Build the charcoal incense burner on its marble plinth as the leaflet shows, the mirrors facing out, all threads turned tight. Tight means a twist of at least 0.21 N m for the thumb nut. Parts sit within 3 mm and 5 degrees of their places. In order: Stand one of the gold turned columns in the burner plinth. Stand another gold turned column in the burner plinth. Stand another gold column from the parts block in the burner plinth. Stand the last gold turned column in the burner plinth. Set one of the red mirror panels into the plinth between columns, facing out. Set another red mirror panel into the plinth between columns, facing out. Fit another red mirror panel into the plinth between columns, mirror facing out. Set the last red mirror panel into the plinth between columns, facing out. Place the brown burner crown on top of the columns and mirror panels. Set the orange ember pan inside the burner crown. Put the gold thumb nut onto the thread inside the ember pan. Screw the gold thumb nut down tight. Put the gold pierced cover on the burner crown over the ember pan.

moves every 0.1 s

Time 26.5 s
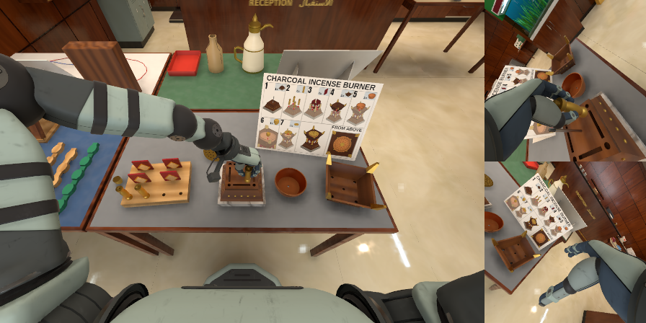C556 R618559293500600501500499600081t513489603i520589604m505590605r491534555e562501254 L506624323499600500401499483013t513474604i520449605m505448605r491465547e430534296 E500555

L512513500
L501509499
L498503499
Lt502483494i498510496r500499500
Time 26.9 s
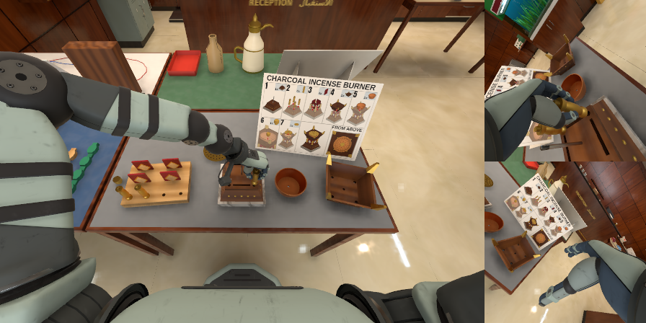C556 R618559293500600501500499600081t513489603i520589604m505590605r491534555e562501253 L510628323500600500402500483013t513474604i520449605m505448605r491465547e434536298 E500555

hold
hold
hold
hold
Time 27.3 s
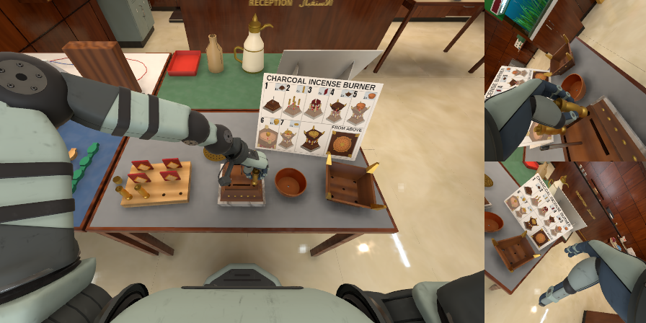C556 R618559293500600501500499600081t513489603i520589604m505590605r491534555e562501253 L510628323500600500402500483013t513474604i520449605m505448605r491464547e434536298 E500555

L498499499
hold
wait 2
L499499499
L499501498500500499500
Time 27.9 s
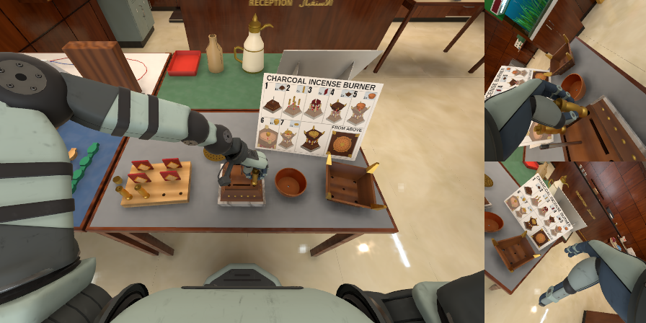C556 R618559293500600501500499600081t513489603i520589604m505590605r491534555e562501253 L510628323500600500402500483013t513474604i520449605m505448605r491464547e433536298 E500555

L499503498500500498500
L498504499
L499504499
L499503499
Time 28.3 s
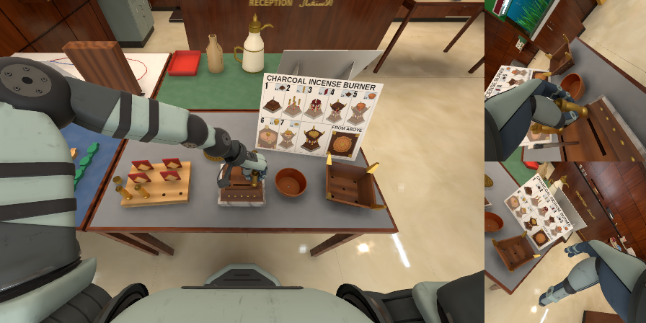C556 R618559293500600501500499600081t513489603i520589604m505590605r491534555e562501253 L510630322501600500402501483013t513474604i520449605m505448605r491464547e433538299 E500555

L500503499
L499503499
L499503499
L499503499
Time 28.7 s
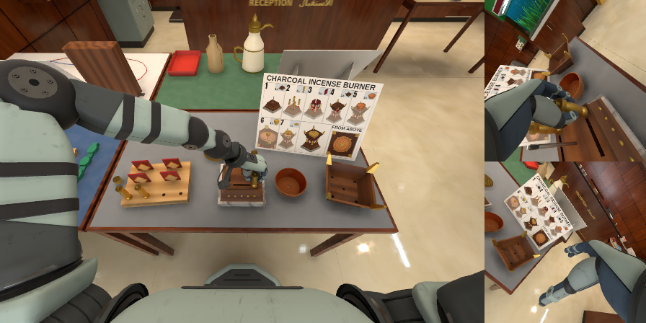C556 R618559293500600501500499600081t513489603i520589604m505590605r491534555e562501253 L510632323501600500402501483013t513474604i520449605m505448605r491464547e433539300 E500555

L499503499
L499501499
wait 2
L499500499t501491497i499505498m500504498
Lt499500500i500501500m500501500
Lt500501500i500499500m500499500
hold
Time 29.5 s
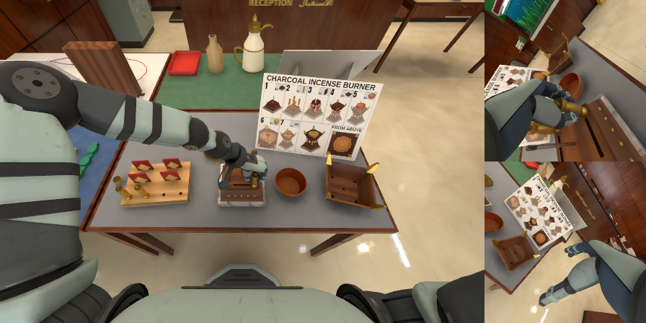C556 R618559293500600501500499600081t513489603i520589604m505590605r491534555e562501254 L510632323501600500402501483017t512476604i521448605m505447605r491464547e433540300 E500555

Lt501500500i500499500m500499500
Lt500501500i500499500m500499500
L499500499t500505500i500495500m500494500
Lt500506500i500492500m500492500r500501504
Lt500504500i499494500m500494500r500502505
Lt500501500m501498500r500502506
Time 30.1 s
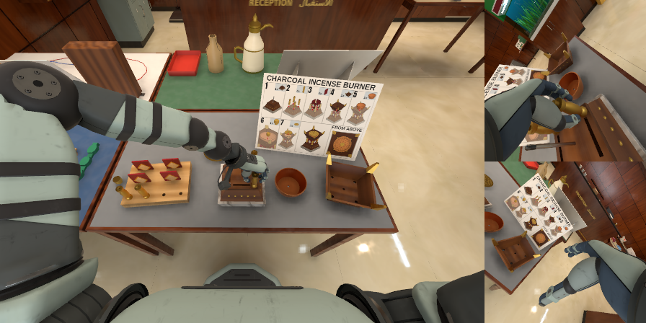C556 R618559293500600501500499600081t513489603i520589604m505590605r491534555e562501254 L510633323501600500402501483027t512481604i521442605m505441605r491464549e433540300 E500555

Lr500501504
Lr500501503
L499493499r500500502
L499483499
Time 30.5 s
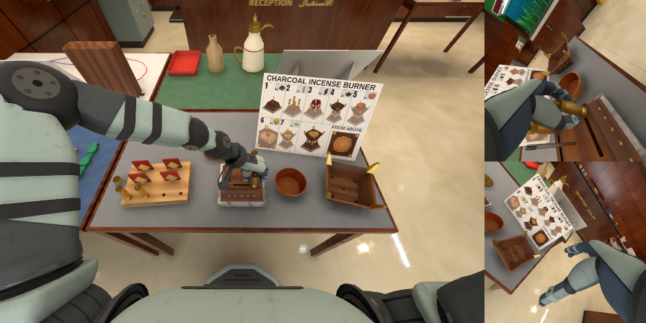C556 R618559293500600501500499600081t513489603i520589604m505590605r491534555e562501253 L510632323501600500402501483028t513481604i520440605m506440605r491466554e433539300 E500555

L498466499e492484489
L497449499
L483449498t500501500
L461466497
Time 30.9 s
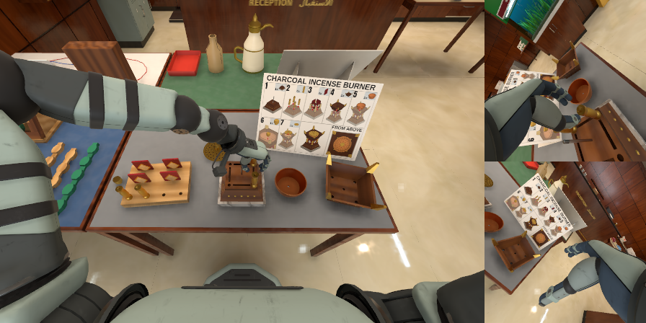C556 R618559293500600501500499600081t513489603i520589604m505590605r491534555e562501253 L507614323502600500402502483028t513481604i520440605m506440605r491466555e427530292 E500555

L443487497t500503500i500497500m500497500
L434502497
L433510497500500501500t500503500i500497500m500497500
L434512497t500503500i500497500m500497500e457513474
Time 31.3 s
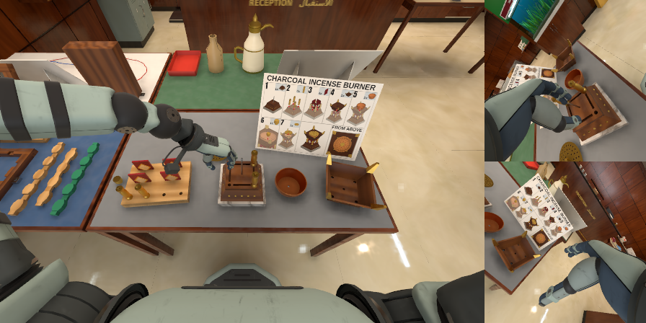C556 R618559294500600501500499600081t513489603i520589604m505590605r491534555e563501254 L482613321502600500402502483034t512484604i520437605m506438605r491466555e408530281 E500555

L434512497e460515472
L434512496499500501500e464515471
L434512496e469515471
L434512496500500502500
